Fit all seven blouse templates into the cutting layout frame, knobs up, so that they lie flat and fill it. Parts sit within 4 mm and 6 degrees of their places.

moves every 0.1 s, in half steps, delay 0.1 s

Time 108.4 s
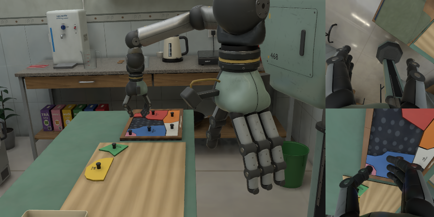C519 R468621585498600499597502526033t500474645i523524647m500524647r477524647e537524598 L528564370500600499461501592126t500576645i523426647m500426647r477426647e592479335

R462498384500484500500
R462498384500484500500
R461496383500482500500
R462496384501484498500
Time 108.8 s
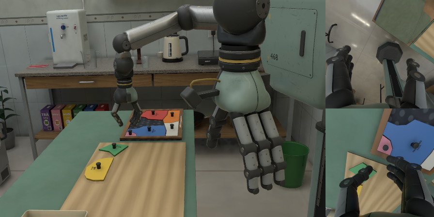C519 R459620560499600499593502538033t500474645i523524647m500524647r477524647e523523589 L528564370500600499461501592126t500576645i523426647m500426647r477426647e592479335

R461496383501484498500
R461496385500484500500e433492419
R461496385500486500500
R462498388500488500500
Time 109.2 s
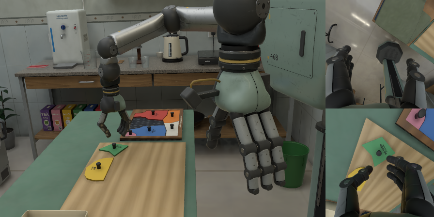C519 R451620533500600499587500549033t500474645i523524647m500524647r477524647e508522572 L528564370500600499461501592126t500576645i523426647m500426647r477426647e593479335

R463502389500488500500
R466508402500490500500
R475516421500494500500
R486524452
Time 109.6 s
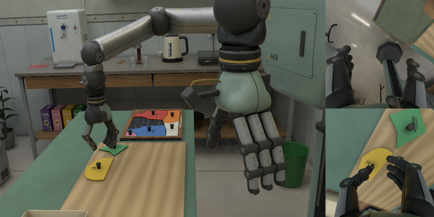C519 R442622507502600499582499557033t500474645i523524647m500524647r477524647e496524548 L528564370500600499461500592126t500576645i523426647m500426647r477426647e593479335

R496524482500498503500
R500514497
hold
hold
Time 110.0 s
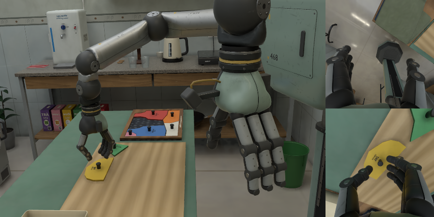C519 R441626503501600500581499558033t500474645i523524647m500524647r477524647e495526545 L528564370499600499461500592126t500576645i523426647m500426647r477426647e593479335

hold
hold
hold
R502500504
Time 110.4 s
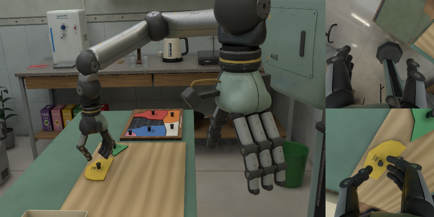C519 R441626503501600500582500558033t500474645i523524647m500524647r477524647e495526545 L528564370500600499461500592126t500576645i523426647m500426647r477426647e593479335

hold
hold
hold
R504506501
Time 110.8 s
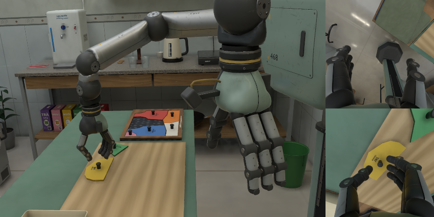C519 R441627503501600500582500558033t500474645i523524647m500524647r477524647e495526545 L529564370499600499461500592126t500576645i523426647m500426647r477426647e593479335

R506514499
R504524498
R502530497
R503528500
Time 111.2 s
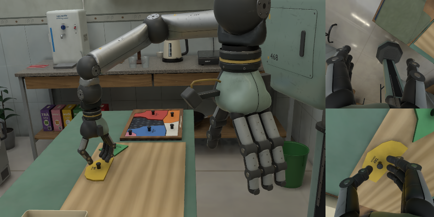C519 R441632503501600500582500558033t500474645i523524647m500524647r477524647e495529544 L529564370499600499461500592126t500576645i523426647m500426647r477426647e593479335

R502518501
R502506501
hold
hold
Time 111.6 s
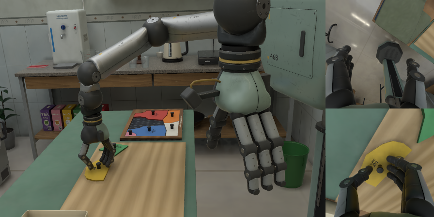C519 R441635503501600500582500558033t500474645i523524647m500524647r477524647e495531543 L529564370499600499461500592126t500576645i523426647m500426647r477426647e593479335

R503498500
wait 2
Rt500504500i500496500m500496500r500496500
Rt500508500i500493500m500492500r500493500
Rt500511500i500490500m500489500r500490500
Rt500502500i500499500m500499500r500499500
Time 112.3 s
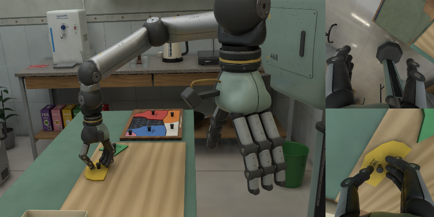C519 R441635503501600500582500558024t500478645i523520647m500520647r477520647e495531543 L528564370499600499461500592126t500576645i523426647m500426647r477426647e593479335

Rt500505498i500497499m500497499r500497499
Rt500502500i500498500m500497500r500497500
Rt500505500i500495500m500495500r500495500
Rm500496500r500495500
Rt500501499i500500499m500499499r500500499
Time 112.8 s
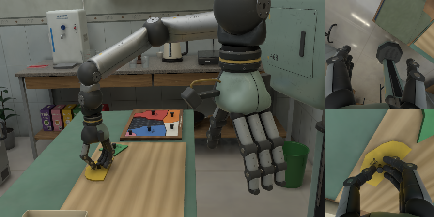C519 R441635503501600500582500558014t500483645i523515647m500515647r477515647e495531543 L528564370499600499461500592126t500576645i523426647m500426647r477426647e593479335

Rt500504498i500500499m500498498r500500499
R502494501498500499500
R502486501t500505499i500498500m500495499r500498500
R502472501t500504499
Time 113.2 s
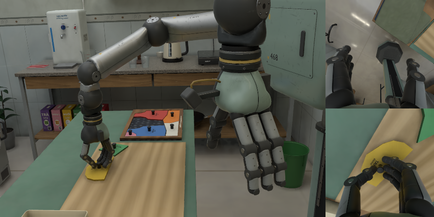C519 R441633503501600499582500558013t500485644i523514646m500516646r477514646e495530544 L528564370500600499461500592126t500576645i523426647m500426647r477426647e593479335

R503458500
R503456500
R504466501t500504499i500499500m500494498r500499500
R502480501
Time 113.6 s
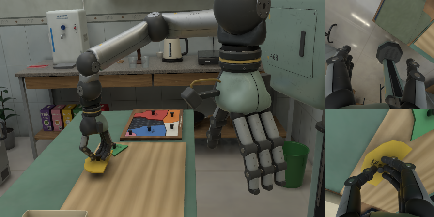C519 R441626502501600499582500558012t500485644i523512646m500515647r477512646e495527545 L529564370499600499461500592126t500576645i523426647m500426647r477426647e593479335

R502492501
hold
hold
hold
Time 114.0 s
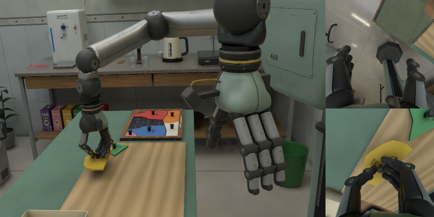C519 R441625503501600499582500558012t500485645i523512646m500515647r477511646e495526546 L528564370500600499461500592126t500576645i523426647m500426647r477426647e593479335

R505488506500502500500
R508478519500506500500
R515476544500520500500e512474534 Le494500501
R521480568500538500500e520474550
